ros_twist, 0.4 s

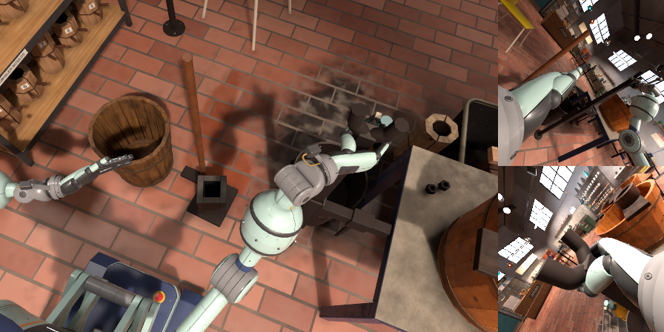R 747 -496 1082, 100 0 -9, 0 -100 -3, 22, tips 9 30 121, 18 76 123, 4 57 124, -12 67 121. L 470 45 799, -10 -100 0, -99 10 3, 28, tips 55 -104 75, 26 -140 101, 5 -154 102, -18 -145 97. Camera 291 -354 1719, 39 8 -92, 36 -93 7

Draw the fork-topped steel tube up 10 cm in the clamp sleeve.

right_twist: {linear: {x: 0.000, y: 0.000, z: -0.007}, angular: {x: 0.00, y: 0.00, z: 0.00}}
right_gripper: {position: 0.007}
right_thumb: {thumb_x: 0.000, thumb_y: 0.000, thumb_z: 0.000}
right_index: {index_x: 0.000, index_y: 0.000, index_z: 0.000}
right_middle: {middle_x: 0.000, middle_y: 0.000, middle_z: 0.000}
right_ring: {ring_x: 0.000, ring_y: 0.000, ring_z: 0.000}
left_twist: {linear: {x: 0.000, y: 0.000, z: 0.000}, angular: {x: 0.00, y: 0.00, z: 0.00}}
left_gripper: {position: 0.029}
left_thumb: {thumb_x: 0.000, thumb_y: 0.000, thumb_z: 0.000}
left_index: {index_x: 0.000, index_y: 0.000, index_z: 0.000}
left_middle: {middle_x: 0.000, middle_y: 0.000, middle_z: 0.000}
left_ring: {ring_x: 0.000, ring_y: 0.000, ring_z: 0.000}
